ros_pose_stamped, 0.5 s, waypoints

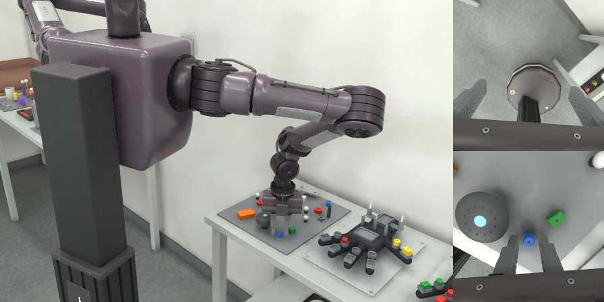R 315 -297 23, 0 0 -100, 42 -91 0, 26. L 424 287 315, 0 0 -100, 39 -92 0, 110. Base. Camera -679 -684 747, 79 45 -41, 50 -87 1
right_pose: {position: {x: 0.3148, y: -0.2973, z: 0.0231}, orientation: {x: 0.977, y: 0.214, z: 0.001, w: 0.000}}
right_gripper: {position: 0.0265}
left_pose: {position: {x: 0.4239, y: 0.2865, z: 0.3147}, orientation: {x: 0.980, y: 0.198, z: -0.002, w: 0.002}}
left_gripper: {position: 0.1100}
base: {forward: 0.0000, left: 0.0000, turn_left: 0.000}

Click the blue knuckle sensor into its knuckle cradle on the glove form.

right_pose: {position: {x: 0.3144, y: -0.2980, z: 0.0214}, orientation: {x: 0.977, y: 0.214, z: 0.000, w: 0.000}}
right_gripper: {position: 0.0017}
left_pose: {position: {x: 0.4238, y: 0.2867, z: 0.3147}, orientation: {x: 0.980, y: 0.198, z: -0.002, w: 0.001}}
base: {forward: 0.0001, left: 0.0000, turn_left: 0.000}
